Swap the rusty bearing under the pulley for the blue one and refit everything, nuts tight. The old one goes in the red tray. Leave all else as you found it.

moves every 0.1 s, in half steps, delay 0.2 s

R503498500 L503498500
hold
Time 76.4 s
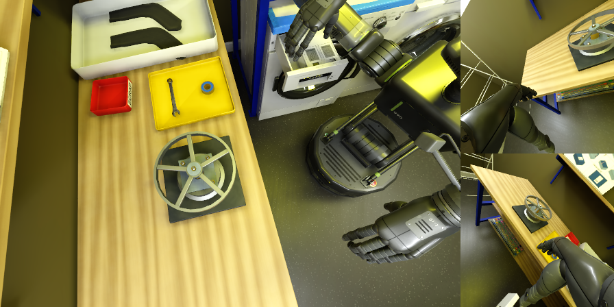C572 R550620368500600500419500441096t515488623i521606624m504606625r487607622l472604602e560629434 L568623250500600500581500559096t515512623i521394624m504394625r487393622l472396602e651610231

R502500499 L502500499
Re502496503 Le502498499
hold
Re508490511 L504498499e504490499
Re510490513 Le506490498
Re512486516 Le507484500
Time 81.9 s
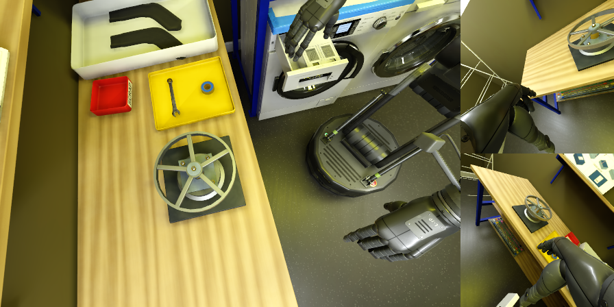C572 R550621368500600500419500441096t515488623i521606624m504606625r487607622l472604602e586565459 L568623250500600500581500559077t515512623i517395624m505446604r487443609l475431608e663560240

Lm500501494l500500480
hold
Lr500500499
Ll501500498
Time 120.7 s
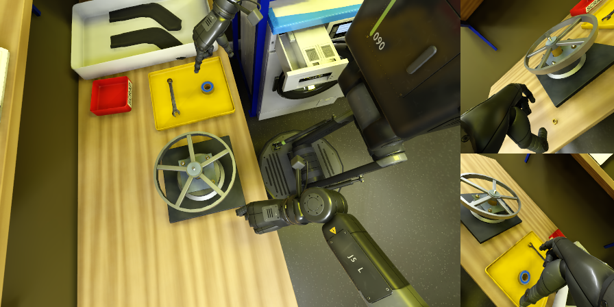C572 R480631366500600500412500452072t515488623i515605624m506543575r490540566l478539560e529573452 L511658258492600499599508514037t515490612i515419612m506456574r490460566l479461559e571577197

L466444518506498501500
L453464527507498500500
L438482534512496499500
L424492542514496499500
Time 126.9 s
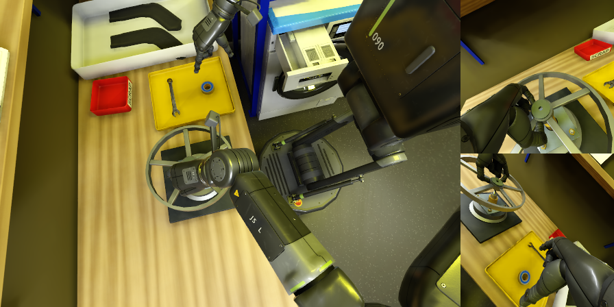C572 R480631366500600500412500452072t515488623i515605624m506543575r490540566l478539560e529573452 L466639284491596525597503522022t515478608i517428609m506455563r490458556l478459551e540572216

Lt505467481i508535476
hold
hold
L505494484t504469482
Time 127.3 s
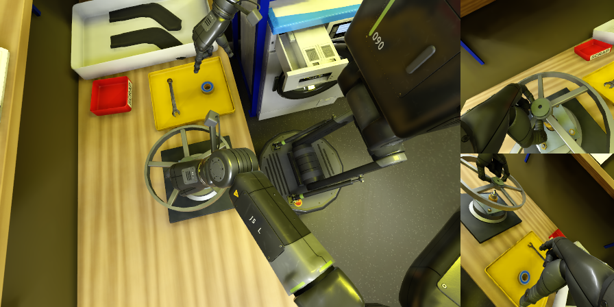C572 R480631366500600500412500452072t515488623i515605624m506543575r490540566l478539560e529573452 L466638284492596525597503522020t516475607i516426608m506455563r490457556l478459551e540571215

L511494467501500502500
L518494440
L522496422504500502500e552492456
L525496402e566486448
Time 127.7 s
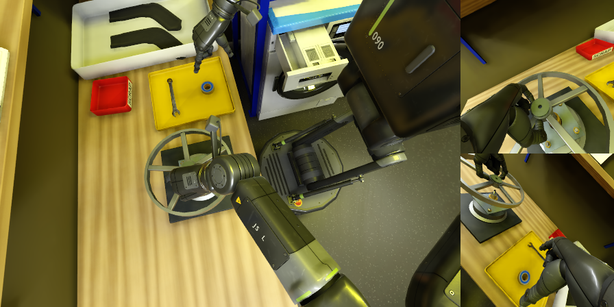C572 R480631366500600500412500452072t515488623i515605624m506543575r490540566l478539560e529573452 L467638280491596525597503522020t516475607i516425608m506455563r490457556l478459551e542571214

L527494393504500502500e576486448
L531496387504500499500e579484452
L529494389e576482458
L529498389503500500500e574488465
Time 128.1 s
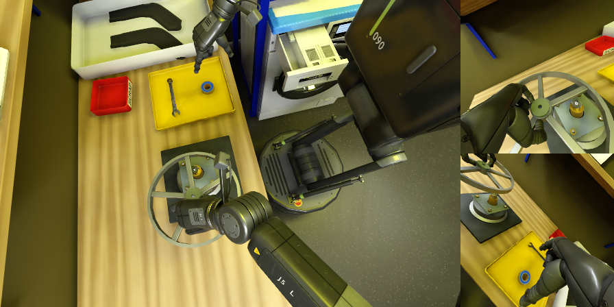C572 R480631366500600500412500452072t515488623i515605624m506543575r490540566l478539560e529572452 L472638261491596527597503523020t516475607i516425608m506455563r490457556l478459551e555570204

L528492390504500502500e575488470
L527494393e565490477
L526500401503500500500e554490482
L523512411e543496488
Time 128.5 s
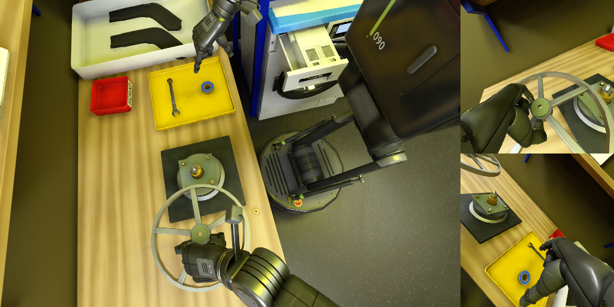C572 R480631366500600500412500452072t515488623i515605624m506543575r490540566l478539560e529572452 L477638238490595530597503522020t516475607i516425608m506455562r490457556l478459551e570567196

L520526423501500502500e531500492
L516548441501500502500
L512566459
L507582480
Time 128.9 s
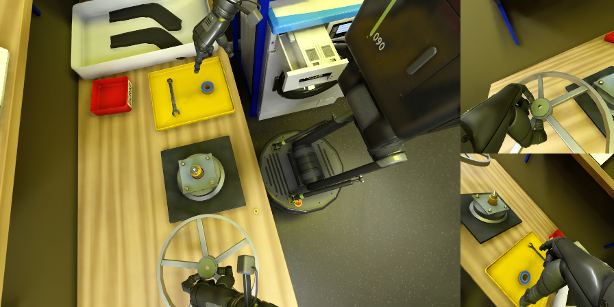C572 R480631366500600500412500452072t515488623i515605624m506543575r490540566l478539560e529573452 L481643221490595531597503522020t516475607i516425608m506455562r490457556l478459551e579566194

L502590493
L503594500
L501588502
L503572500
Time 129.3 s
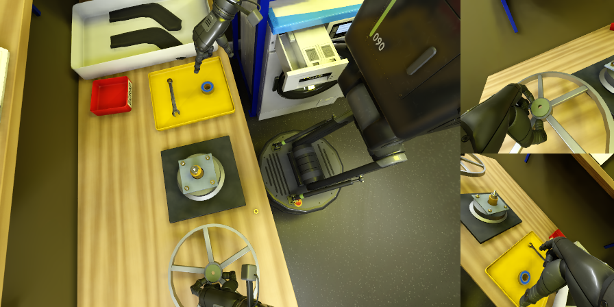C572 R480631366500600500412500452072t515488623i515605624m506543575r490540566l478539560e529573452 L482658217490594531597503522020t516475607i516425608m506455562r490457556l478459551e576572195

L501554502
L502532499
L503518500
L503508500
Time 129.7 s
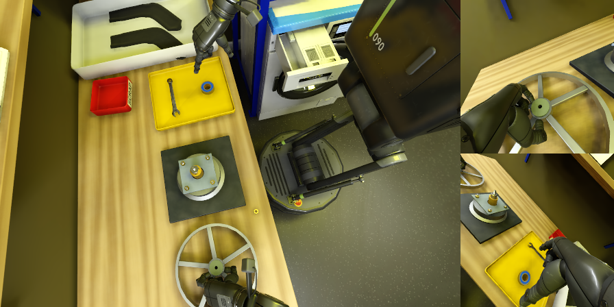C572 R480631366500600500412500452072t515488623i515605624m506543575r490540566l478539560e529573452 L482675217490594531597503522020t516475607i516425608m506455562r490457556l478459551e570580198

hold
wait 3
L501496502
hold
L502496503
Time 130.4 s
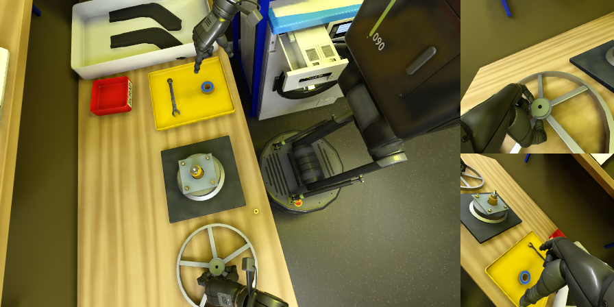C572 R480631366500600500412500452072t515488623i515605624m506543575r490540566l478539560e529573452 L482677217490594531597503523020t516475607i516425608m506455562r490457556l478459551e569582198

L502496503
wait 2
L501498502t502483493i504522491
Lt501500500i500501500
Lt500501500i500499500
Lt500501500i500497500
Lt499502500i500497500
Lt499502500i500497500
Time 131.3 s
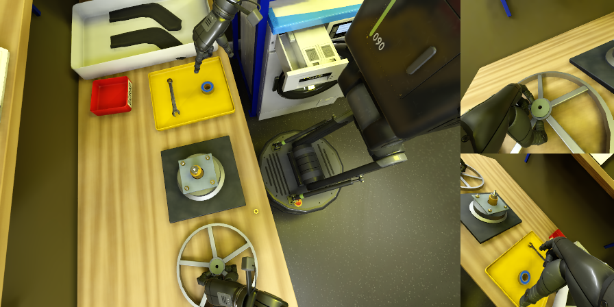C572 R480631366500600500412500452072t515488623i515605624m506543575r490540566l478539560e529573452 L482677217489594531597503523021t516477607i516426608m506455562r490457556l478459551e569582198

Lt498510504i499493507m500501504r500500503l500500502
Li499496504m500502507r500501504l500501503
Li499499501m500502507r500502507l501503504
Lm500500506l501502505
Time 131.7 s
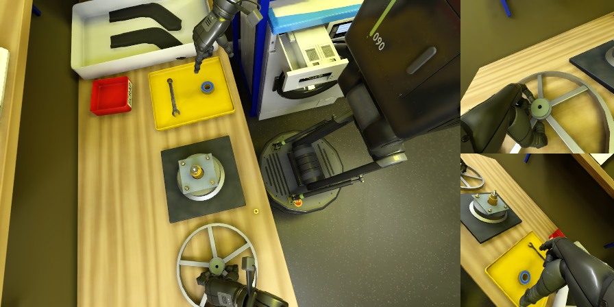C572 R480631366500600500412500452072t515488623i515605624m506543575r490540566l478539560e529573452 L482677217490594531597503523028t515481609i516420611m506455563r490457556l478459552e569582198

Lt500503500m500500505r499500503l500500503
Lr500500502l500500503
L503492500t500503500m500500502r500500502
L501478502
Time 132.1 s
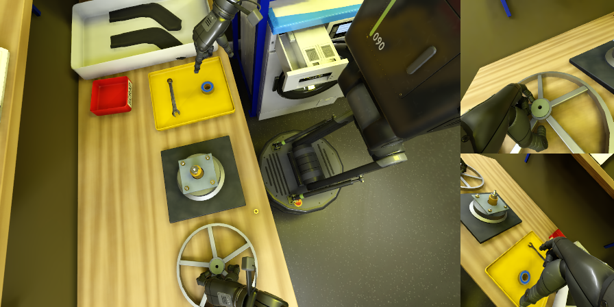C572 R480631366500600500412500452072t515488623i515605624m506543575r490540566l478539560e529573452 L482677217490594531597503523034t515486611i515419612m506457573r490459563l478461557e569582198

L500452500r500501501l500500501
L498426501t500499500r500501501e519456486
L500404500
L501394502
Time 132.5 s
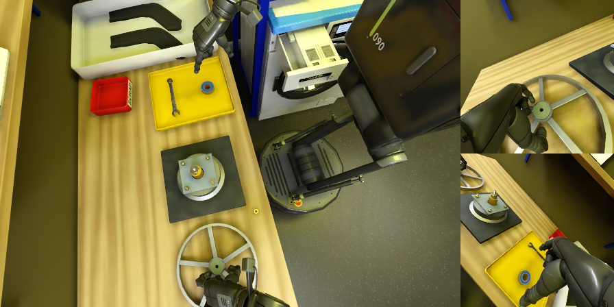C572 R480631366500600500412500452072t515488623i515605624m506543575r490540566l478539560e529573452 L483673217490595531597503523036t515489611i515419612m506457574r490459565l479461559e571580197

L502394503
L500402507
L497420517
L492436533500504500500e502478499
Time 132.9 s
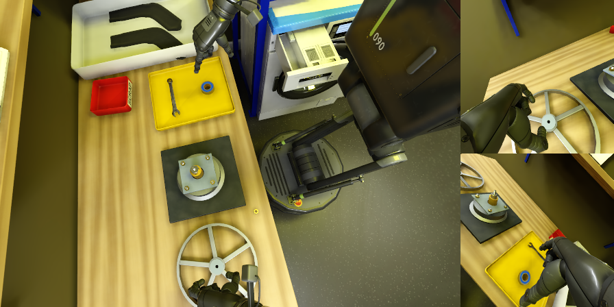C572 R480631366500600500412500452072t515488623i515605624m506543575r490540566l478539560e529573452 L482651217489595531597503523035t515487611i515419612m506457574r490460566l478461559e578570194

L488454554e485484504
L484474569500506500500e470490507
L479490585500506500500
L475498598499508498500
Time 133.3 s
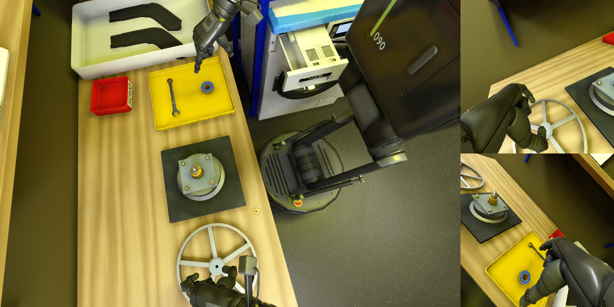C572 R480631366500600500412500452072t515488623i515605624m506543575r490540566l478539560e529573452 L481640225490595531598504521035t515487611i515419612m506457574r490460566l478461559e580566193

L474498609499508498500
L473498612497508500500
L474498613498508501500e431510531
L474498613498508501500e426510538
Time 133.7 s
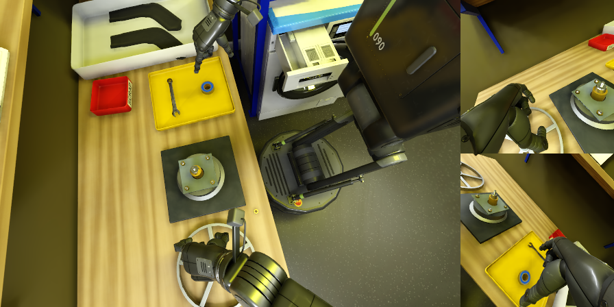C572 R480631366500600500412500452072t515488623i515605624m506543575r490540566l478539560e529573452 L476639244493595531599503516035t515487611i515419612m506457574r490460566l478461559e570567196

L475498611500508500500e425510543
L477502607499508498500e427514546
L477494594e436510545
L484500572498504501500e452506536
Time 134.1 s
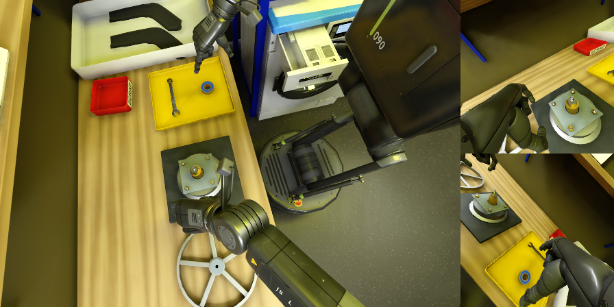C572 R480631366500600500412500452072t515488623i515605624m506543575r490540566l478539560e529572451 L470639267494595530599503510035t515487611i515419612m506457574r490460566l478461559e555569203

L488502558500504500500
L490506550500504500500
L491514542500504500500
L496522528
